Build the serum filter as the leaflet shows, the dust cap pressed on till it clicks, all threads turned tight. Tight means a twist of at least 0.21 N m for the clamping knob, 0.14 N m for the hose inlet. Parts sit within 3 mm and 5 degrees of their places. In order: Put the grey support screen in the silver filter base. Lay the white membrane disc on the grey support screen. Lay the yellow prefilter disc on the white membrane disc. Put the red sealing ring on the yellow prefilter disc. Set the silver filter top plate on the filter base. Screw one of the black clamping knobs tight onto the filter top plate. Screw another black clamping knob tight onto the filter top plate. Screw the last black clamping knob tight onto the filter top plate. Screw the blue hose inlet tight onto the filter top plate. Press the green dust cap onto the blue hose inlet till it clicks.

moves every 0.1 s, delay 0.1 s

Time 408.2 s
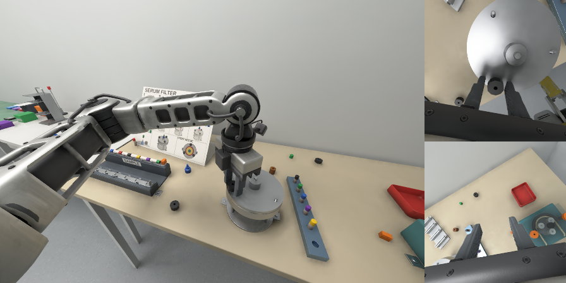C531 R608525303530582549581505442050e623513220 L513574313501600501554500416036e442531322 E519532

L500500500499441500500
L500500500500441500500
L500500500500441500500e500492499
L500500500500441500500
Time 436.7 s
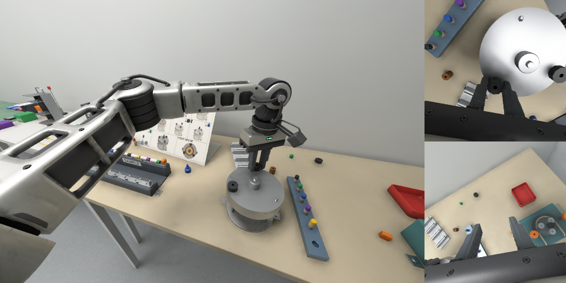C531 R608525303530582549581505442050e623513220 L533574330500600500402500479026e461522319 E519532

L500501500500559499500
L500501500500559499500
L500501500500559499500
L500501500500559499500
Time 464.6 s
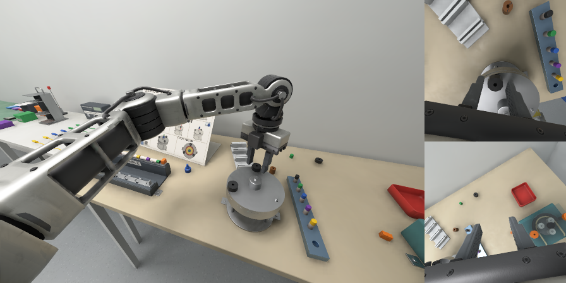C531 R608525303530582549581505442050e623513220 L533571330500600500564500423040e462527320 E519532

L500462500
L500472500
L500486500
hold
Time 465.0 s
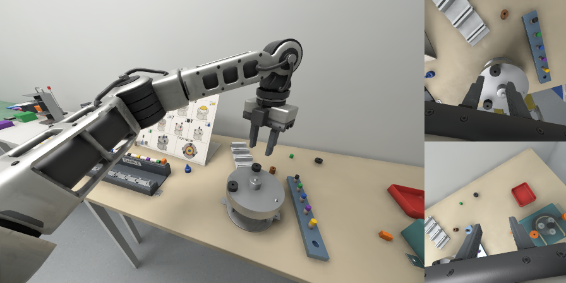C531 R608525303530582549581505442050e623513220 L533556330500600500564500423040e464519318 E519532

hold
B501500501
B507500511
L500500501 B519501528
R499501503 B530501545
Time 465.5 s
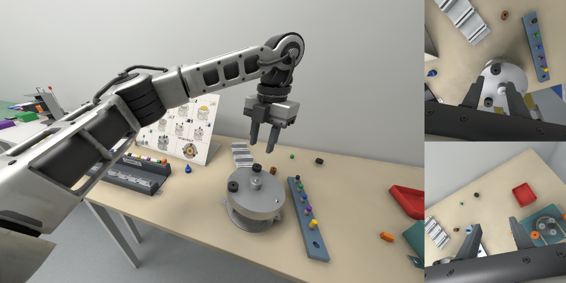C531 R608525303530582549581506442050e623513220 L533554330500600500564500423040e464519318 E519532

L499501503 B537502554
B536502554
B529501543
B516500525
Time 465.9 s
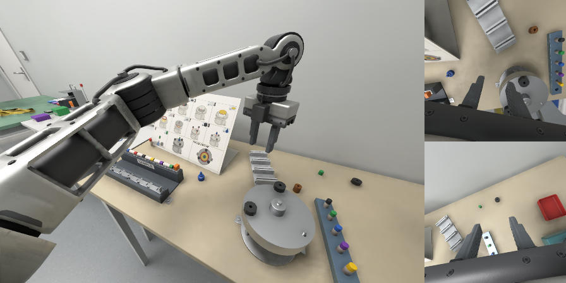C532 R607525303530582549581505442050e623513220 L532554330500600500564500423040e464519318 E519532

R501499497 B503500513
B493500518
B487500535
B485500548
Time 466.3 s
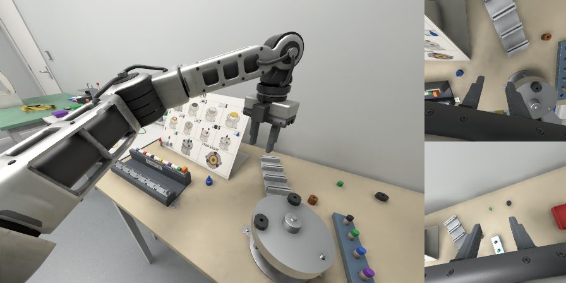C531 R608525303530582549581505442050e623513220 L532554330500600500564500423040e464519318 E519532

R498500501 B485499550
B488499540
R501500500 B494500522
hold
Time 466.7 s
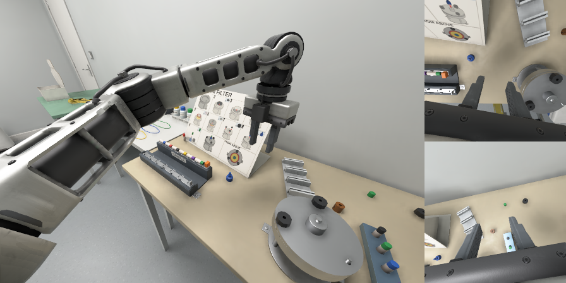C531 R607525303530582549581505442050e623513220 L533554330500600500564500423040e464519318 E519532

R502501500 L502501501
hold
R500500499 L500500499
hold
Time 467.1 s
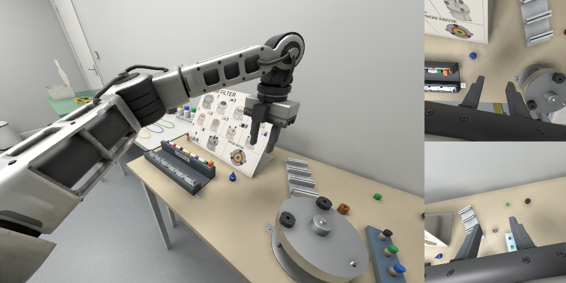C531 R608525303530582549581505442050e623513220 L533554330500600500564500423040e464519318 E519532

hold
hold
E496501
E477508
E446519
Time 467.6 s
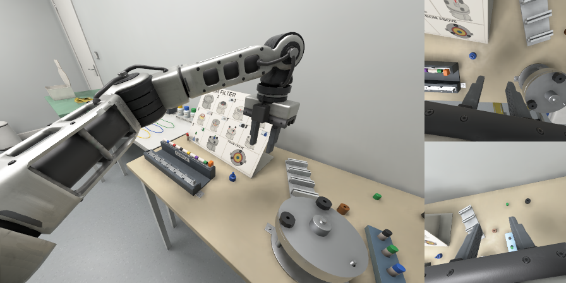C532 R607525303530582549581505442050e623513220 L532554330500600500564500424040e464519318 E518532

E412531
E388540
E382542
E394537
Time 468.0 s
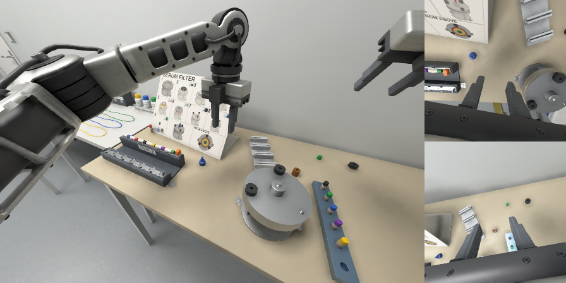C538 R580522333514582556595505469050e619510259 L500552336500600500584500446040e439516304 E501538

E424527
hold
hold
hold
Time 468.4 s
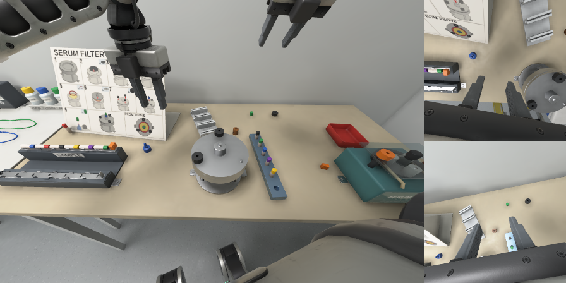C545 R535519357492582557600505506050e599507302 L460549330500600500598500481040e415513278 E479545

hold
hold
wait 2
R504507504499496497500 L491495496503497501500e490492493
R508516508497490493500 L480489492506494502500e479485484
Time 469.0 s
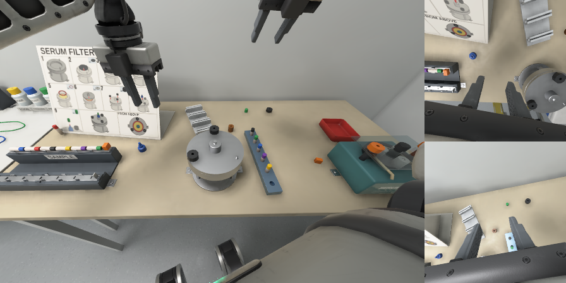C546 R533519357491582557600505508050e598507304 L458549330500600500599500483040e414513276 E478546

R514529514494482488500 L465482485510489504500e467483473
R519540520492475484500 L455476480514486505500
R521546523491470482500 L449472478516484504500
R522546523491468483500 L447471478517484503500
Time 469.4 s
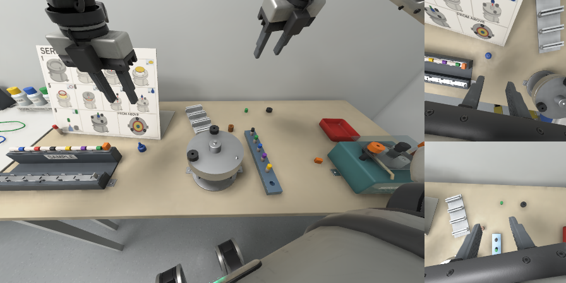C546 R538531363492588547594491533050e600512304 L444542324494599514600507498040e400507265 E478546

R523546523491468484500 L447471478517484503500
R523546523491467486500 L448471478517484502500
R522547523490466487500 L448471478518484501500
R522546523490466488500 L450472478517485500500
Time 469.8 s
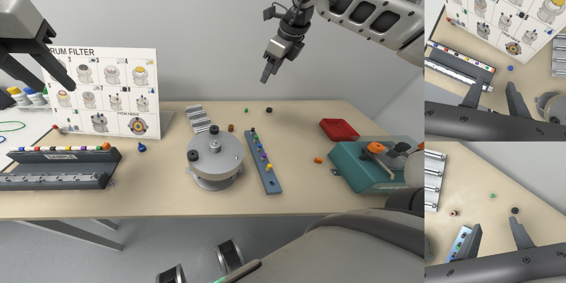C546 R548551373495595531565480574050e599518306 L422529314484592537597507524040e385505245 E478546

R523546523490465490500e486506512 L461478483513489500500
R523546523490465492500 L475485489509493500500
R522545523490465494500 L488493495505497500500
R520542521490467495500
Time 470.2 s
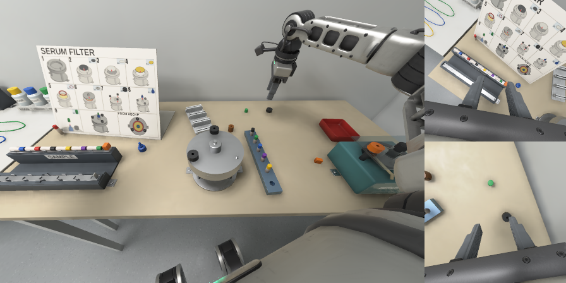C546 R558571383498599513517487598050e593521312 L405520307477583552591500541040e377508229 E478546

R516532516492475497500
R511520511495483498500
R505509505498491499500 L500500500
hold
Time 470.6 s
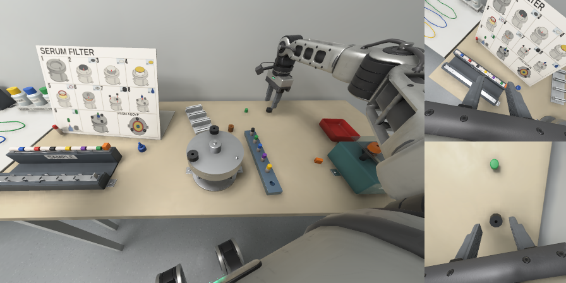C546 R565585390500600500479500598050e581527320 L404519307477582553591499541040e377508228 E478546

hold
hold
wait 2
R501499501
hold
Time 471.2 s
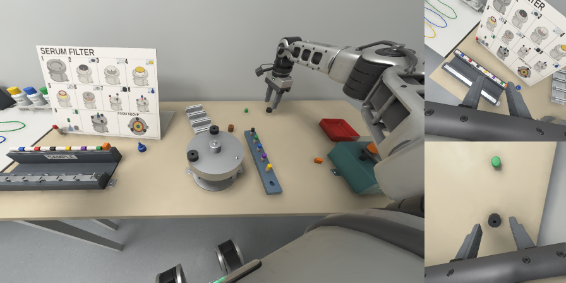C546 R565586390500600500477500597050e580527320 L404519307477582553591499541040e377508228 E478546

hold
R500500500
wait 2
R501507499500494500493
R502514498500489500489
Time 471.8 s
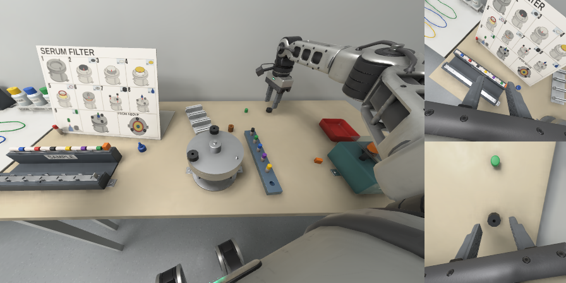C546 R565586391500600500476500597050e580527320 L404519307477582553591499541040e377508228 E478546

R502518499500491500500
R501516500500495500500
R500513500
R500508500500499500500
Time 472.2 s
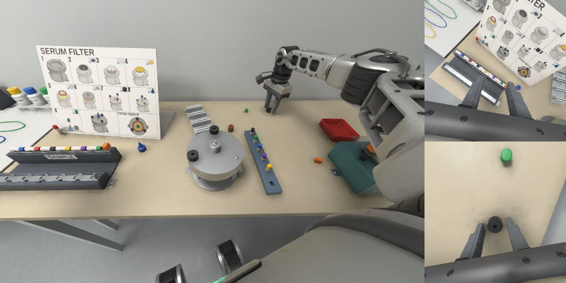C546 R566593390500600500465500594039e581530320 L404519307477582553591499541040e377508228 E478546

R500504500
hold
hold
R500500500500500500461
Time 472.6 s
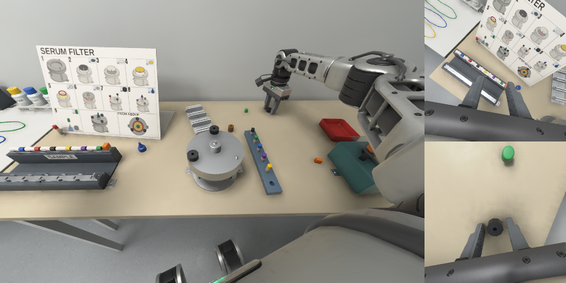C546 R566595390500600500464500593039e580531320 L404519307477582553591499541040e377508228 E478546

hold
hold
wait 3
R500489499
R498477496500497500500
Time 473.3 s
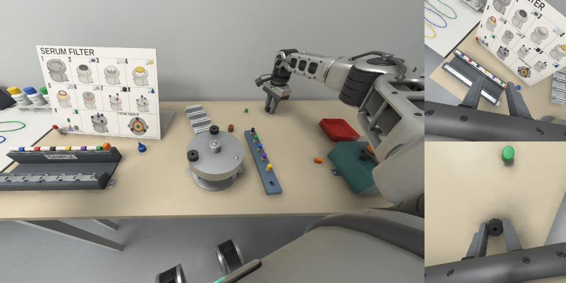C546 R566595390500600500464500593027e580531320 L404519307477582553591499541040e377508228 E478546

R491472482500484500500
R484474466500470500500
R480476456500461500500
R476478451499456500500
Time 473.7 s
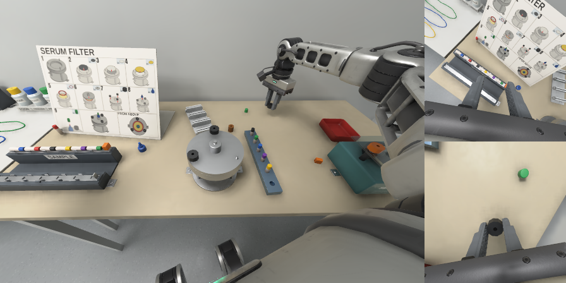C546 R562584383500600501444500583027e589526315 L404519307477582553591499541040e377508228 E478546

R475479448499454500500
R475479448499453500500e519492483
R475479448499454500500
R474481448499454500500
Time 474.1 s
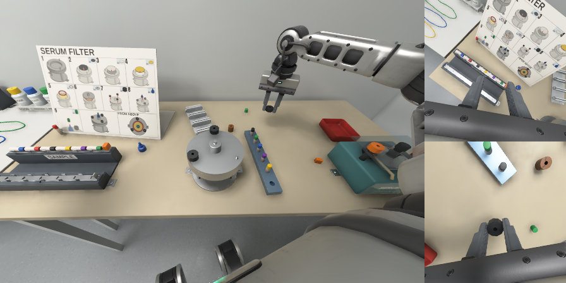C546 R552575362500600501405500531027e600523307 L404519307477582553591499541040e377508228 E478546

R472483449499453500500
R469484450499453500500
R467486451498454500500
R465487451499454500500
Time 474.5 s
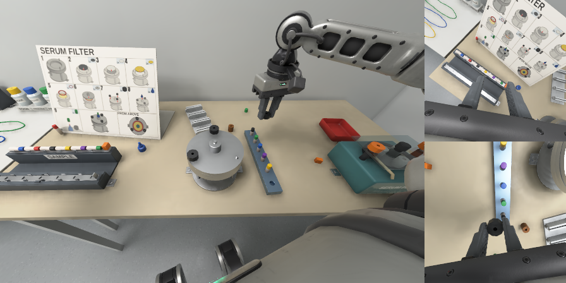C546 R540567340500600501407500464027e602522304 L404519307477582553591499541040e377508228 E478546

R464488451499453500500e483488513
R464489451499453500500e480485515
R465489452499454500500
R467489455499457500500 L500500500
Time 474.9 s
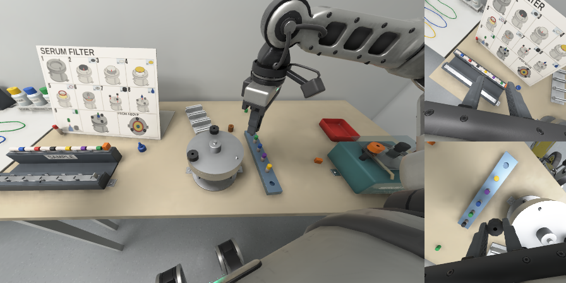C546 R525562319500600501451501413027e596517309 L404519307477582553591499541040e377508228 E478546

R474492464499467500500
R483495476499478500500
R492497488499489501500
R497499496499496501500
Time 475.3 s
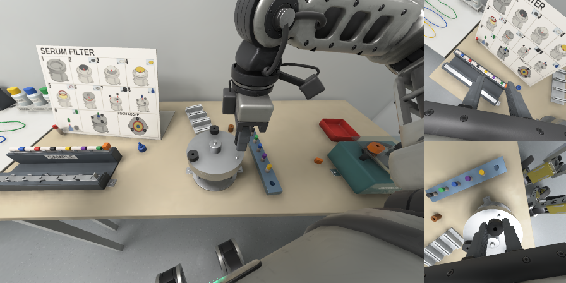C546 R515558304501600501498501400027e585513315 L404519307477582553591499541040e377508228 E478546

hold
hold
hold
hold
R500506501
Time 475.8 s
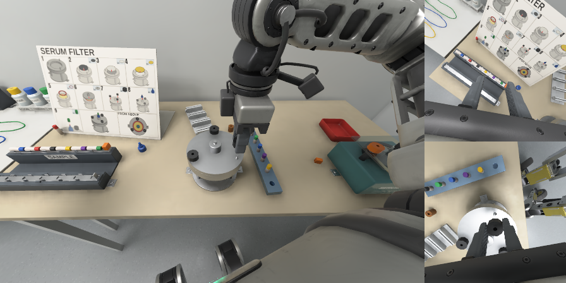C546 R514558303500600500502500400027e584513316 L404519307477582553591499541040e377508228 E478546

R500512501
R501517500501500500500
R501519500e502505500
R501516500
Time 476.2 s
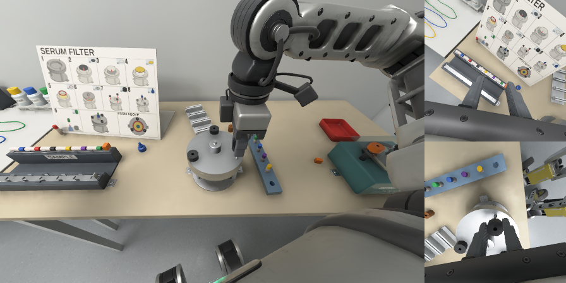C546 R514563303500600500502500400027e585515316 L404519307477582553591499541040e377508228 E478546

R501510501
R500506500
R500505500
hold
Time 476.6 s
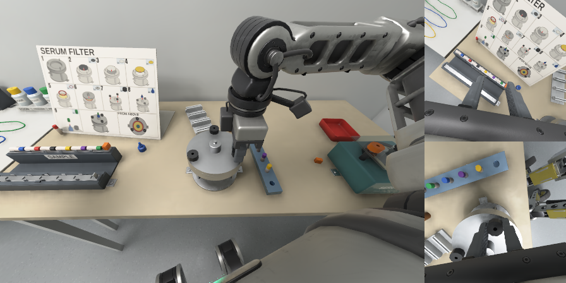C546 R514567303500600501502501400027e585516316 L404519307477582553591499541040e377508228 E478546

R500505500499504500500
R500501501500524500500
R499501501500546500500
R499501501500557500500e500493499
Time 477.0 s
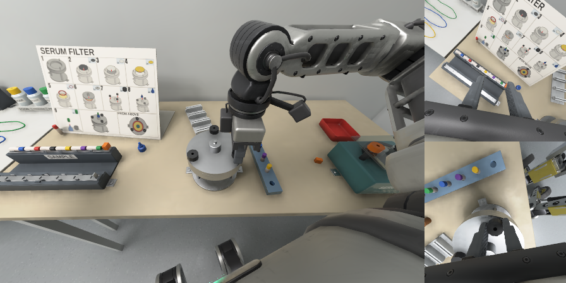C546 R514568303500600500488500401026e585516316 L404519307477582553591499541040e377508228 E478546

R499501501500559500500
R499501501500560500500
R499501501500560500500e500495499
R499501501501560500500
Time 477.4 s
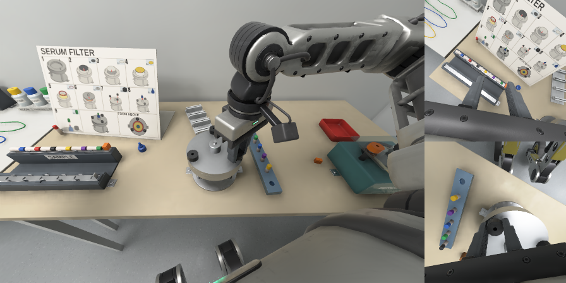C546 R514568303500600500418500443026e585515316 L404519307477582553591499541040e377508228 E478546

R499501501501560500500e500492498
R499501500500560500500
R499501500500559500500
R499501500501559500500e500493499
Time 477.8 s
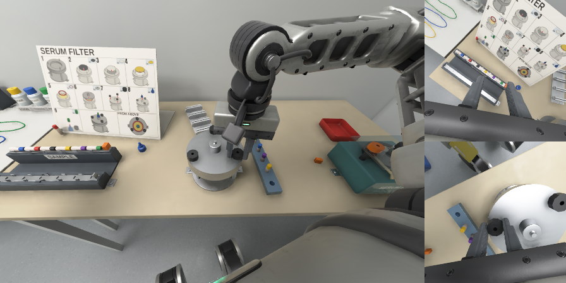C546 R514568303500600500404500527026e585512315 L404519307477582553591499541040e377508228 E478546

R499501500501560500500
R499501500500560501500
R499501501500559501500e500493497
R499501501501559501500
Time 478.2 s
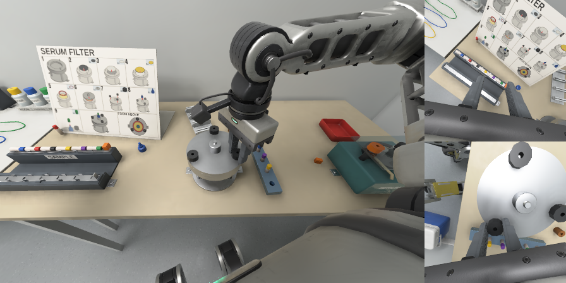C546 R515568303500600500458500591026e586510314 L404519307477582553591499541040e377508228 E478546

R499501501501560500500
R499501501501560500500e499492498
R499501501501560500500
R499501501501560500500
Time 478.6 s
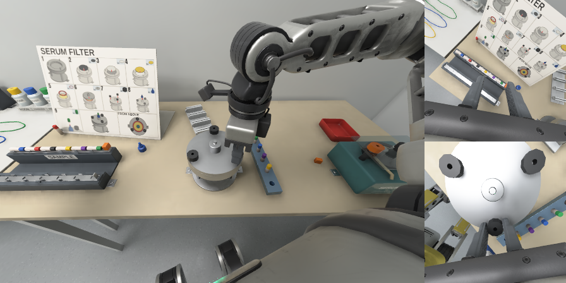C546 R515568303500600500542500591026e585506313 L404519307477582553591499541040e377508228 E478546

R499501501501560500500e498491497
R499501501501559500500
R499501501501559500500
R499501501501560500500e497490497
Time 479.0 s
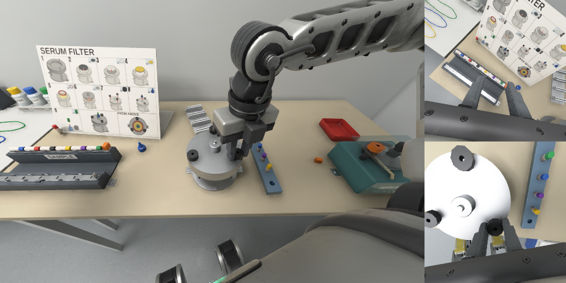C546 R515568303500600500597500526026e585503312 L404519307477582553591499541040e377508228 E478546

R499501501501560500500
R499501501501560500500
R499501501500556500500e497490497
R499501501500535500500
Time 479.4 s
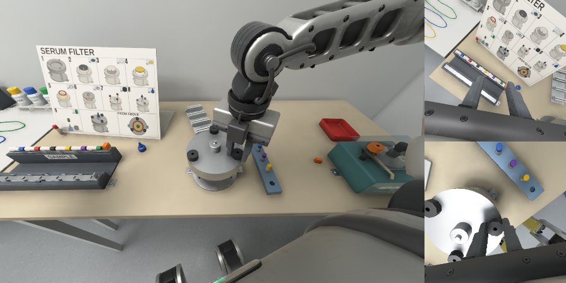C546 R514568303500600500582500443026e585500311 L404519307477582553591499541040e377508228 E478546

R499501501500513500500
R499501501500503500500
hold
R500500500500500500500
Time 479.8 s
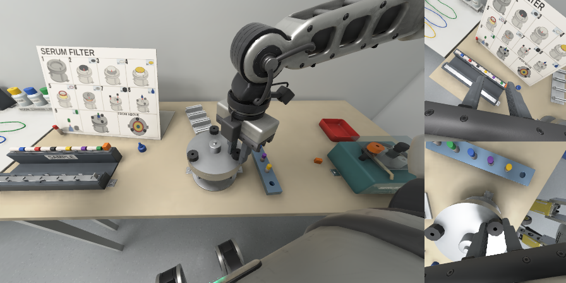C546 R514568303500600500561500420026e584498310 L404519307477582553591499541040e377508228 E478546

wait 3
R500500500500500500510
hold
R500500500500498500500
R500500501500481500500
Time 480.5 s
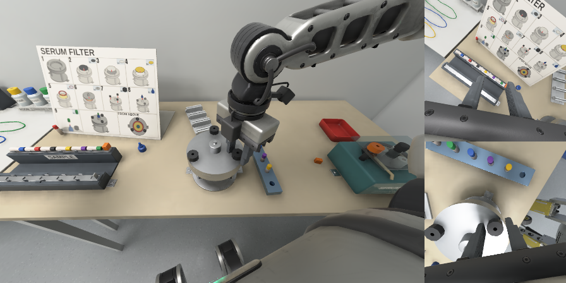C546 R514568303500600500560500420036e585498310 L404519307477582553591499541040e377508228 E478546

R499500501500458500500
R500500501500445500500
R500500500500442500500e501507503
R500500500500441500500
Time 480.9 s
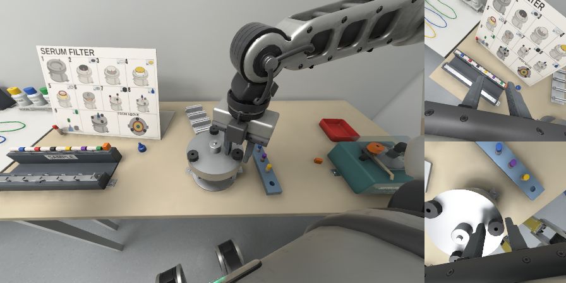C546 R514568303500600500592500460036e585501311 L404519307477582553591499541040e377508228 E478546

R500500500500441500500
R500500500500441500500e500506502
R500500500500441500500
R500500500500441500500
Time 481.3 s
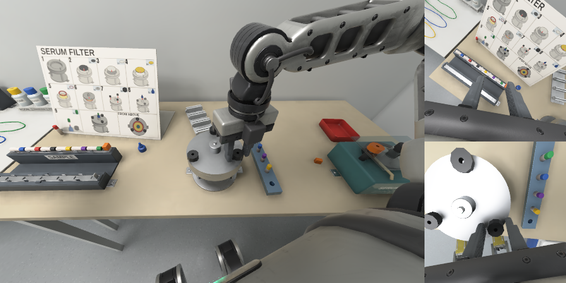C546 R514568303500600500590500545036e585504312 L404519307477582553591499541040e377508228 E478546

R500500500500442500500
R500500500500441500500e500505502
R500500500500441500500
R500500500500441500500
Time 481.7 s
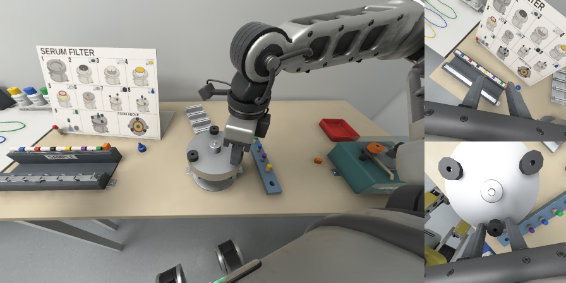C546 R514568303500600500524500597036e585507313 L404519307477582553591499541040e377508228 E478546

R500500500500441500500e500506502
R500500500500441500500
R500500500500442500500
R500500500500442500500e499504501
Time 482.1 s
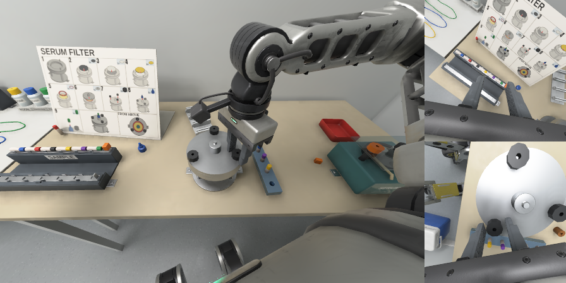C546 R514568303500600500441500581036e586510314 L404519307477582553591499541040e377508228 E478546

R500500500500441500500
R500500500500441500500
R500501500500441499500
R500500500500441499500e499503502
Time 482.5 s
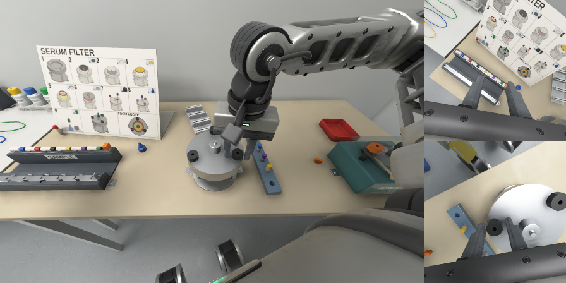C546 R514568303500600500400500507036e586513315 L404519307477582553591499541040e377508228 E478546

R500500500500441500500
R500500500500441500500
R500500500500441500500
R500500500500441500500e500504501
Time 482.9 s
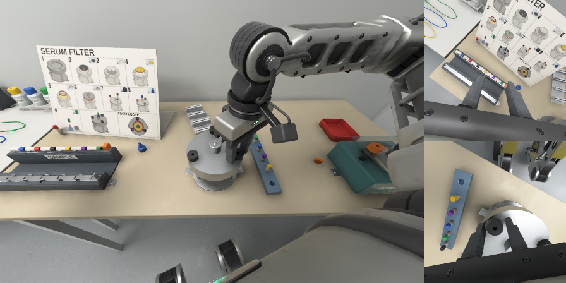C546 R514568303500600500431500428036e585515316 L404519307477582553591499541040e377508228 E478546

R500500500500443500500
R500500500500461500500
R500500500500484500464
R500500500
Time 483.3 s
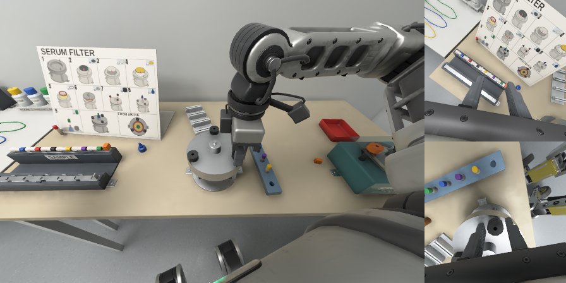C546 R514568303500600500499500400036e585518316 L404519307477582553591499541040e377508228 E478546

hold
hold
R500500501501502500500
R500500501500520500500
